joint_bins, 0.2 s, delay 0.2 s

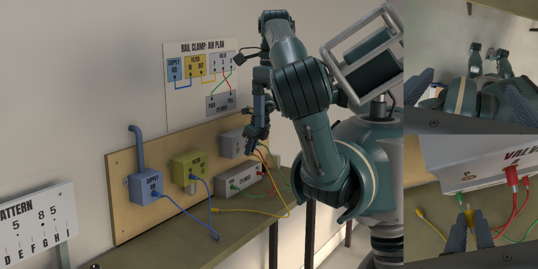R joints 109 46 -107 96 -93 72 -129, 559 -231 188, 35 0 -94, -1 -100 0, 14. L joints 10 137 47 115 -20 105 -127, 200 208 456, 0 0 -100, 0 -100 0, 110. Torso joints 438. Base. Camera -281 1034 677, 62 -73 -27, -77 -64 -3

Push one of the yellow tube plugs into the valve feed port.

127 127 128 125 128 128 126 0 128 128 128 128 128 128 128 255 128 128 128 128
